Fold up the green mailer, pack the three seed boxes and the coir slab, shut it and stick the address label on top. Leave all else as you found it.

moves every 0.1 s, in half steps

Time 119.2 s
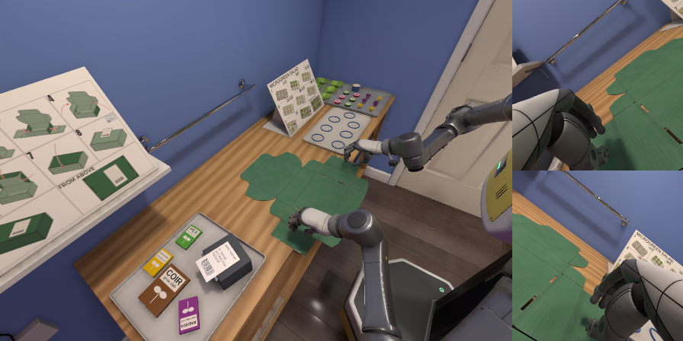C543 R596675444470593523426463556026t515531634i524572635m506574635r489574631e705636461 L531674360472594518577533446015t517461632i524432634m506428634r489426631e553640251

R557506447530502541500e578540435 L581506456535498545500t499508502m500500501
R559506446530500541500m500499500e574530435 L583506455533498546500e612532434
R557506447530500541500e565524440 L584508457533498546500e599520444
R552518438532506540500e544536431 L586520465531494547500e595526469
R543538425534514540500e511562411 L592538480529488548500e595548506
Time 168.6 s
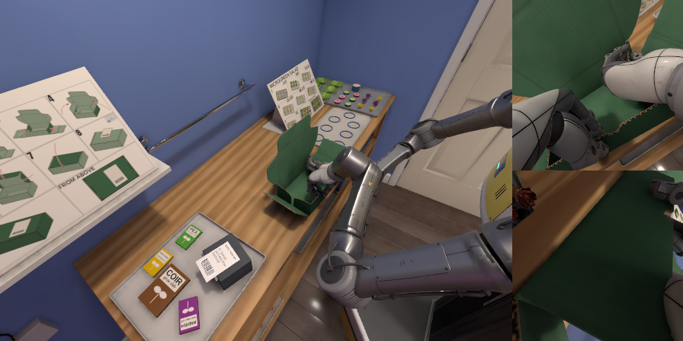C543 R551676445459525588410502457000t516536633i523550633m507549634r489547629e668647452 L552676401513599490579484441000t517460634i523447634m506446635r488445630e544643306

Rt504537481m499490494 Lt500501500i500499500m500499500r500499500
Rt504537481
Rt504537482 Lt500499499i500498500m500498500r500498500
Rt504536482m500489493 Lm500498500r500498500
Rt504536482 Lt500500499i500496500m500496500r500496500
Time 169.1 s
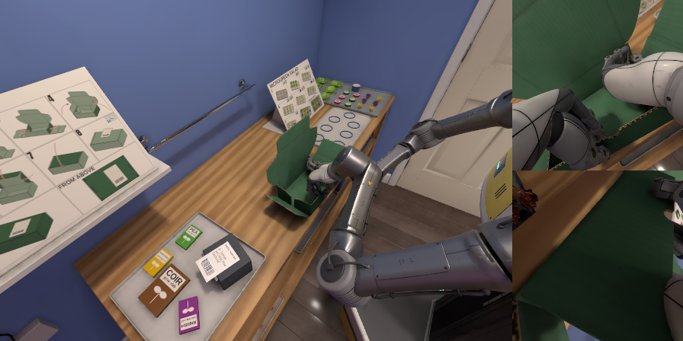C543 R551677445459526587410503457000t516537633i523550634m505550634r489547629e668647452 L552676401512599491579484441005t516466635i523446634m506444635r488443630e544643307

Rt504536482 Lt500502499i500491501m500490500r500491501
Rt504536482 Lt499505499i501487502m500487500r500489501
Rt504536482 Lt499508499i501485501m500486500r500489500
Rt504536482 Lt499508500i501490501r500491500
Rt504536482m500488493 Lt500503500i501494500
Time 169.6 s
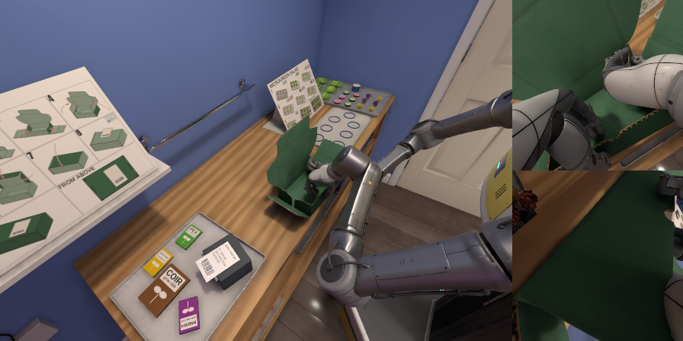C543 R551677444459526587410504457000t516537633i523550633m505550634r489547629e668647452 L552676401512599491579485441030t514475634i524429635m506428635r488429631e544643307

Rt504536482 Lt500498500
R503506498507500508500t504536482
Rt504536482
Rt504536482
Rt504536482 L501490497
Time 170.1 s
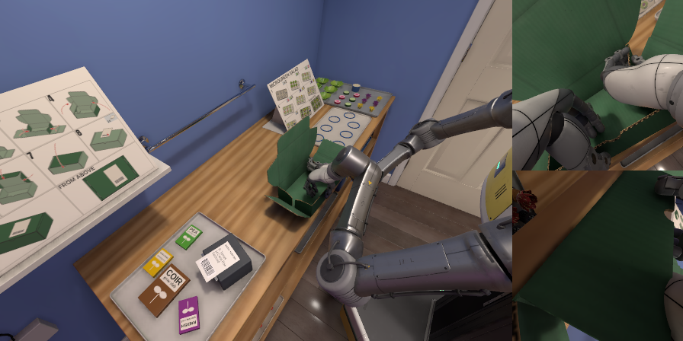C543 R551677444458526587410503456000t516537633i523550634m506550635r489547629e668647452 L552676401512599491579485441030t515473634i525427635m506426635r488426631e544643307

Rt504536482 L501460497e487484510
Rt504536483 L500432500e479474519
Rt504536483 L500420500e480470525
Rt504535483 L502430499e483476523
Rt504535482 L502456499
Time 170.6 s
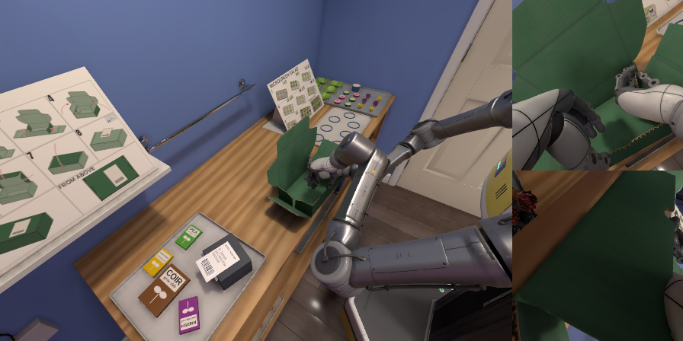C543 R551677444458526587410503456000t516537633i523550634m506550635r489547629e668647452 L552663401512599491580485441030t515473634i525427635m506426635r488426631e540638311

Rt504535482
Rt504535482
Rt504535482
Rt504535482
Rt504535482 Lt500502500i500498500m500498500r501497500
Rt504535483 L492488491504514502500t499505500i500494500m500494500r501494500
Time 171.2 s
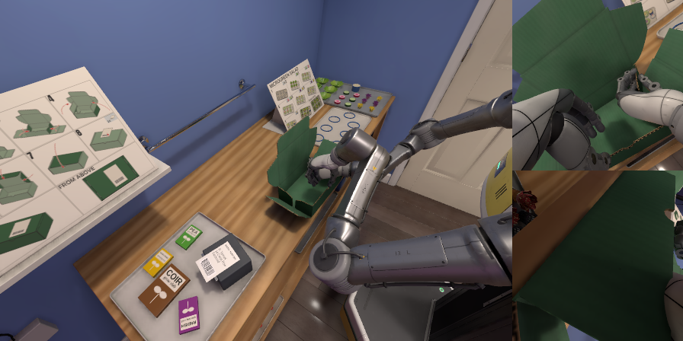C543 R551677444458526587410503456000t516537633i523550634m506550635r489547629e668647452 L552659401512599491579485441032t515474634i525425635m506425635r489425631e540637312

Rt504535483 L478474478510532506500t499508500i500491500m500491500r500491500
Rt504535483m499487492 L471466468514544508500t498509500i500490500m500490500r500490500
Rt504535483 L469464465514546508500
Rt504535483m499487492 L469464465514546508500r500497500
R503508501t504535483 L469464465516548507500
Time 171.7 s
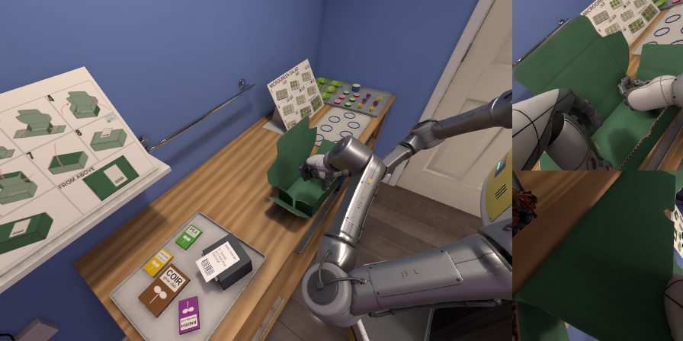C543 R551677444458526587410503456000t516537633i523550634m506550635r489547629e668647452 L544651394502600499551498414053t513483634i525415635m506414635r489414631e532630294

Rt504535483 L467464466517548509500
R504508500t504535483 L466464464517546509500
Rt504535483 L455476454523540508500
Rt503535483 L440492440534534504500
Rt503535483 L431502427541528500500
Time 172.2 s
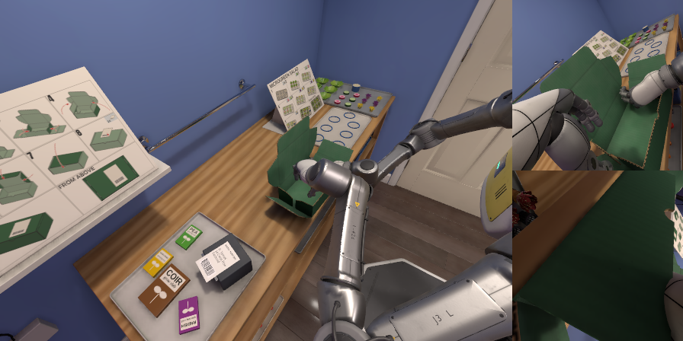C543 R551677444458526587410503456000t516537633i523550634m506550635r489547629e668647452 L534645384498599517519517403053t513484634i525414635m506414635r489414631e531620265

Rt503535483 L427504424544526500500e535436356
Rt503535483 L440504440535520501500e522430398
Rt503535483 L459502461524514502500
Rt503535483m499487491 L474502475516508500500
Rt503535483 L479502480513508499500
